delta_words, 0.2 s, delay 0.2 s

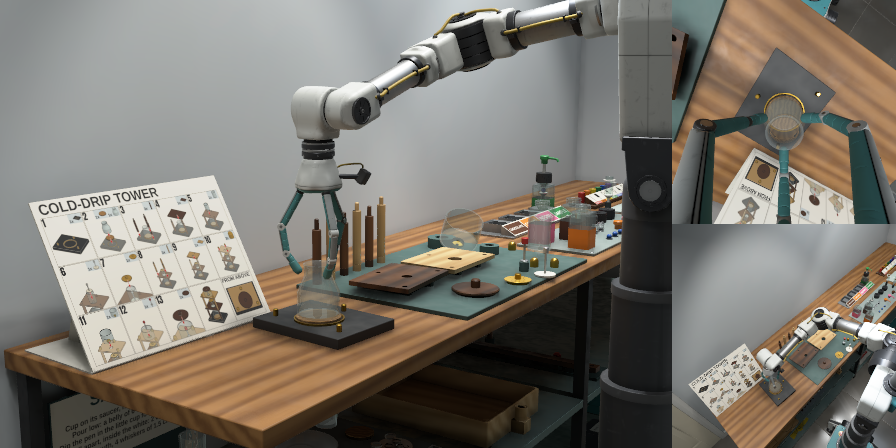R -32 400 1665, 0 100 0, -59 0 -81, 59, tips 0 -35 199, 30 18 199, -33 19 199. Base. Camera 518, 0 19 98, 100 0 0

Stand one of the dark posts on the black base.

R up 6 open 9t500495500i504502500m498501500 B500500500
